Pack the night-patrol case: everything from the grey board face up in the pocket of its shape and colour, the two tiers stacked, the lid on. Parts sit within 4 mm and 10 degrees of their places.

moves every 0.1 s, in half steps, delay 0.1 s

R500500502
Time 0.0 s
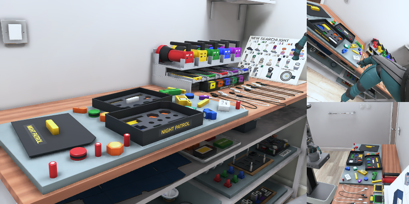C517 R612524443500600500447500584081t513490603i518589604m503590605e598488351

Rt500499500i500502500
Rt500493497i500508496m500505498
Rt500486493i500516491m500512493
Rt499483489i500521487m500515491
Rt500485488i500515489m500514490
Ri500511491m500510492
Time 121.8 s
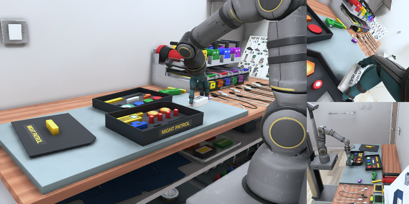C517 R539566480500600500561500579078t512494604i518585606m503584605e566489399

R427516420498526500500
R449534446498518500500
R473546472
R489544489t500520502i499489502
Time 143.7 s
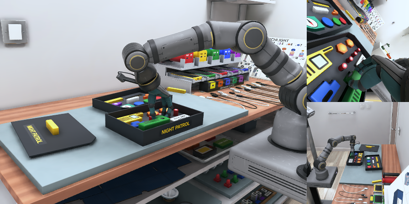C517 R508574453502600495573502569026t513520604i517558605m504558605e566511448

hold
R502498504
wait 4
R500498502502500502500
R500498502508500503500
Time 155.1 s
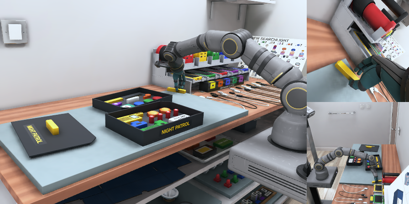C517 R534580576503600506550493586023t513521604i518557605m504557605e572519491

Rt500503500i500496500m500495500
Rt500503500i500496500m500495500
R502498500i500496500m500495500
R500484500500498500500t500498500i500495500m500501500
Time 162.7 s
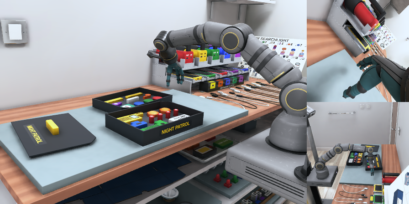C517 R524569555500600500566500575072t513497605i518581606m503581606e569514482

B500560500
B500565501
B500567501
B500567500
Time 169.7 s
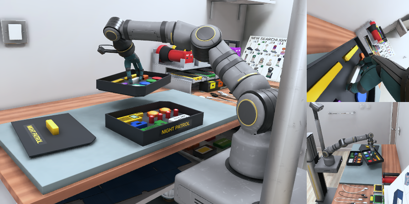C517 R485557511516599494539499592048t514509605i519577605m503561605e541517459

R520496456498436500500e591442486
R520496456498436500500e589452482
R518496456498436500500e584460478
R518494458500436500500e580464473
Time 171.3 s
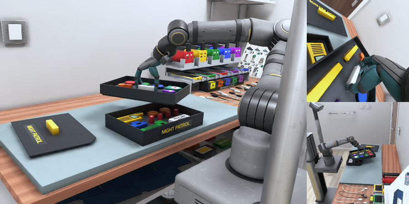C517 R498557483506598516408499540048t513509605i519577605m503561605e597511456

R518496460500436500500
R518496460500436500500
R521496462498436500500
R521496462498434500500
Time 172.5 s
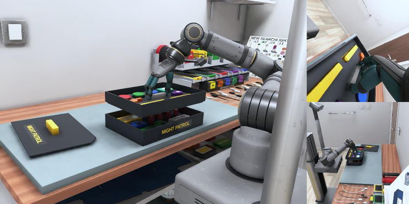C517 R507560464488598513422499438048t512509605i519577605m503561605e604542469

R502526496
hold
R502504500500500500500t504531493
hold
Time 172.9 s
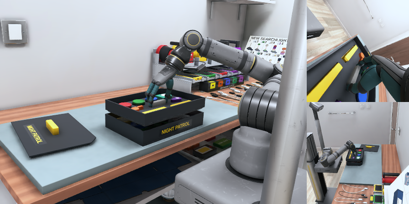C517 R507564463488598513424499435048t513509605i519577605m503561605e604545469

R500496500
hold
R500496500
R498500502
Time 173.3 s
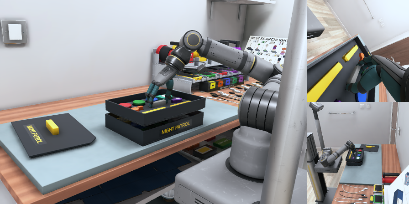C517 R507565463488598513424499435048t514509605i519577605m503561605e604545469

R498504502
R496508502
R498508502
R498508502
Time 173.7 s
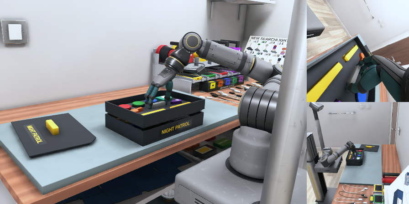C517 R507566463488598513424499435048t514509605i519577605m503561605e604545469

R500506500
R500508500
R502508500
hold
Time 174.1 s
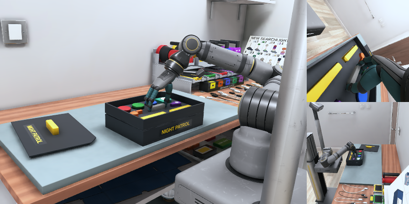C517 R507568463488598513424499435048t514509605i519577605m503561605e605546469

R500502500
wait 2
R500502500500498500500t502522496i498479499
Rt501507500i499494500
R500500502t500499500i500501500m500501500
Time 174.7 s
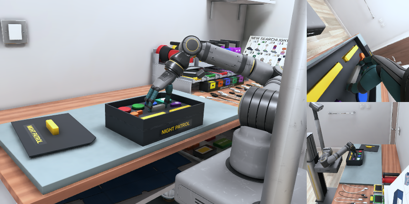C517 R507569463488598513424499435048t513509605i518577605m503562605e605546469

Rt500498500i500501500m500502500
Rt500498500i500501500m500503500
Rt500498500i500502500m500503500
Rt500493499i500505500m500510500
R500498500t500488499i499508500m500520500
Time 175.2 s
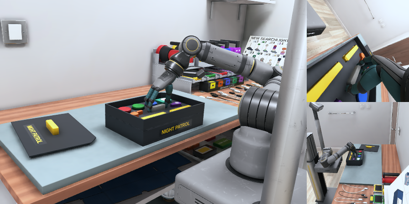C517 R507569463488598513424499434054t513506605i519580605m503564605e605546469

R500484500i499507499
R496468498t500498500i499501500m500507500
R482456496498510498500t500497501i500504499m501505500e481476508
R461456489498522498500t500494499i500509495m501508500
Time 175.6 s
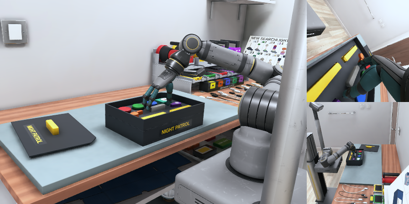C517 R507566463488598513424499434077t513496604i518588604m503582605e604545469

R426470481496546496500t500491498i500510495m500511499
R391484470496566496500i500506497m500508499
R360496460492584497500i500501500e405370489
R343500456490594497500i500497501e373354469
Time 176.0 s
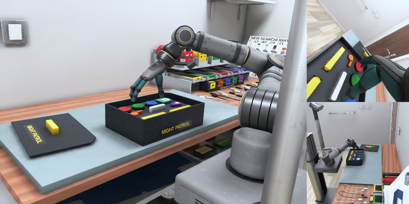C517 R497561460493599513412500453081t513489603i518597600m503591605e597534470

R335502455490600499500i500495502e346354444
R333502455490602501500i500495502e326370417
R335498457492602505500e319406406
R340494458493600507500e316458414
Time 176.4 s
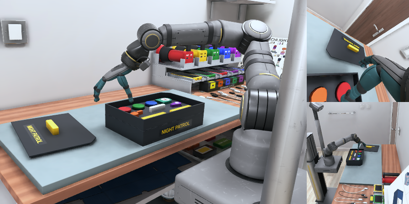C517 R470561452503600508400502508081t513487602i518593602m503592604e572510463

R344492460493598509500e314506420
R348498460495594509500e314546420
R372520463497580508500
R403542471499562506500
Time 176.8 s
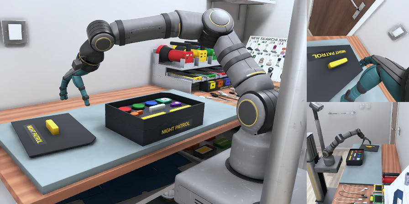C517 R442560445503600501422501562081t513487602i518591603m503592604e540508449

R444556485500538504500
R473554494500520502500
R494538501
R500518502
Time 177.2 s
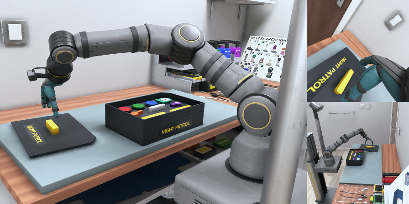C517 R429568441500600500442500582081t513487602i518591603m503592604e523517440

hold
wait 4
R502498504
hold
hold
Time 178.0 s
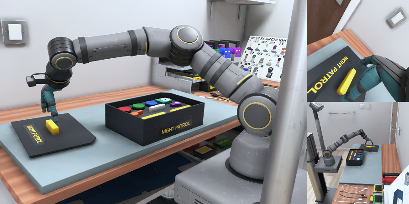C517 R429571441500600500443500582081t513487602i518591603m503592604e522518440

hold
R502514500
R502528498
R502538498
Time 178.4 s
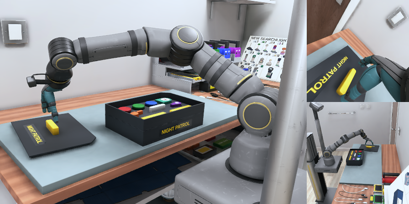C517 R429572441500600500443500582081t513487602i518591603m503592604e522518440

R502534500
R502528502
R502520502t500502501i500500501m500497501
Rt500508502i500494502m500491501
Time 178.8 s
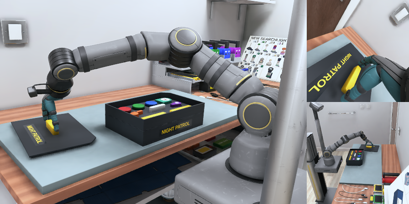C517 R429578441500600500443500582081t513487602i518591603m503592604e522519440

Rt500511502i500489502m500488501
R500500502t500510501i500489501m500488500
Rt500508501i500491501m500488500
Rt500505501i500498501m500500501
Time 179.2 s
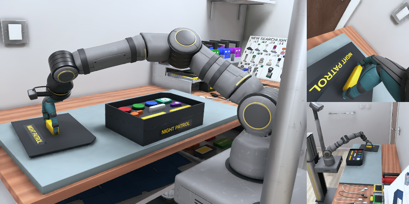C517 R429579441500600500443500582074t513495604i518582605m503581605e522520440

Rt500512502i500495502m500499500
R502498500t500519502i499492502m500498500
R502498502i499490502m500496500
R502490502i499489501m500494500
R502476502i499488501e502498504
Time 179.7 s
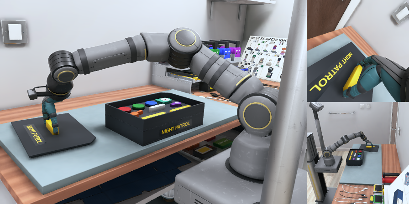C517 R429579440500600500443500582073t513497605i518583606m503582605e522520440

R500454502m501494500
R500430502
R502412502
R506408501500498500500
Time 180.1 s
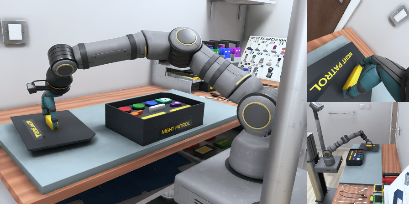C517 R429573441500600500443500582072t513497605i518582605m503582606e522519440

R518410504500490500500
R535418511500478500500
R560434519500462502500e580448543
R581454525500450500500e608446557
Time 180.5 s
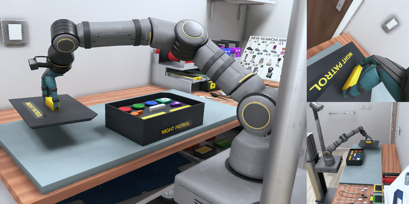C517 R431559441500600500439500579072t513497605i518582605m503582606e526513440

R595476528500442500500e626452561
R601488529500438500500e630464557
R605496529500436500500e630484557
R605496529500434500500
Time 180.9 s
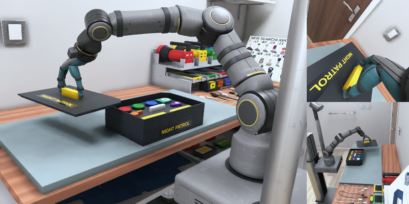C517 R445554446500600500417500556072t513497605i518582605m503582606e546504450

R605496531498434498500
R603494531498434500500
R603494531498434500500
R601492531498434500500e594588564
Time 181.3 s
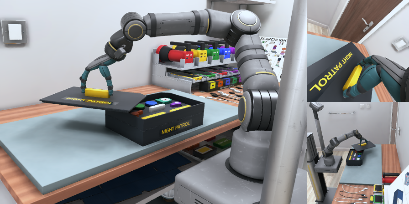C517 R463554451500600500402500520072t513497605i518582605m503582606e567507460

R603492531500434500500e583596555
R601494531498434500500
R603494529498434500500
R601496529498436498500
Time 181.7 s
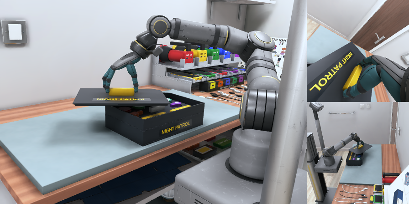C517 R481553456499600501402500481072t513497605i518582605m503582606e583523470

R599496529500436498500
R595496528500440498500
R578498523498448500500
R560500517498460498500
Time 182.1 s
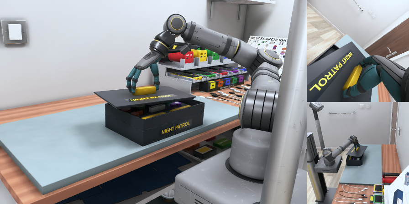C517 R498553461500600501416500446072t513497605i518582605m503582606e591535473

R535506511498476498500
R516512505e504520504
hold
R500504500
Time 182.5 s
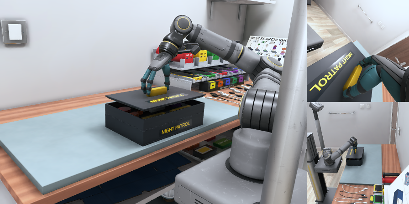C517 R506555463500600500427500432072t513497605i518582605m503582606e594540473

hold
hold
hold
hold
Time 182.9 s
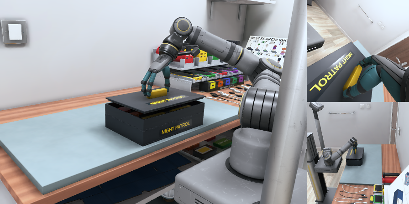C517 R506556463500600500427500431072t513497605i518582605m503582606e594541474

hold
hold
R498496498
hold
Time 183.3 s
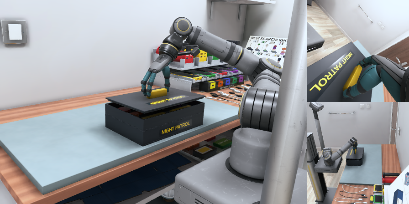C517 R506556463500600500427500431072t513497605i518582605m503582606e594541474

hold
hold
hold
R502498502
R502502502
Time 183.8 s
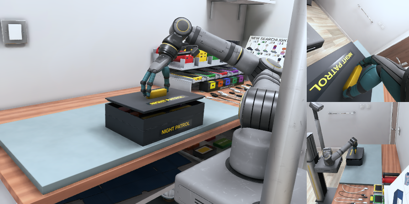C517 R506556463500600500427500431072t513497605i518582605m503582606e593541474

R502506502500498500500
R502508502
R500508504
R500508504
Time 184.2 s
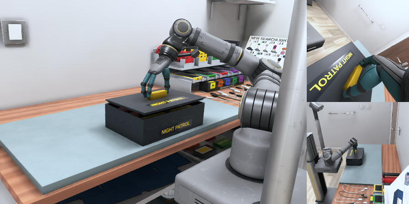C517 R506557463500600500428500431072t513497605i518582605m503582606e594542474

R498508502
R500508500
R500508500
R502508500
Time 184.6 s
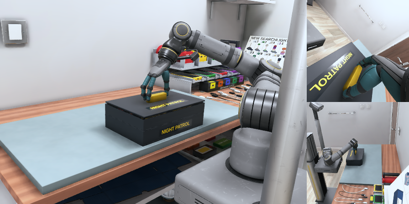C517 R506560464500600500428500431072t513497605i518582605m503582606e594543474

hold
R502502500
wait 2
R500502500500498500500t500508501i499495501m501497500
Rt501500500i501500500m500499500
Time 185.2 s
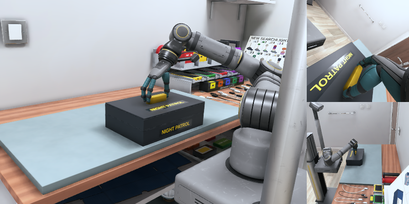C517 R506561463500600500428500431073t513497605i518582605m503582605e595543474

R500500500t500499500i500501500m500501500
Rt500499500i500501500m500502500
Rt500498500i500502500m500503500
Rt500498500i500502500m500503500
Rt500496499i500504499m500504500
R500498500
R504484500m501502500
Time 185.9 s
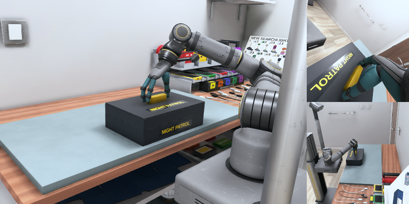C517 R506561463500600500428500430081t513493604i518586605m503586605e594543474

R509464493i500501500
R530430477
R555404459e525472484
R581392438
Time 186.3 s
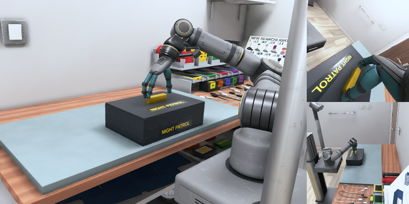C517 R508555462500600500428500430081t513491603i518589604m504588605e595541473

R592400429
R581430436
R558458455
R530484477
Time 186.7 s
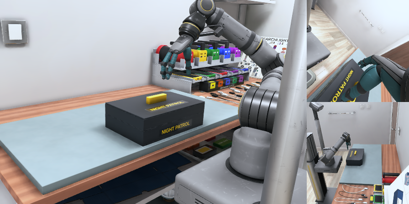C517 R522538451500600501428500431081t513491603i518588604m504588605e603536468

R511494491
hold
R500500500
hold
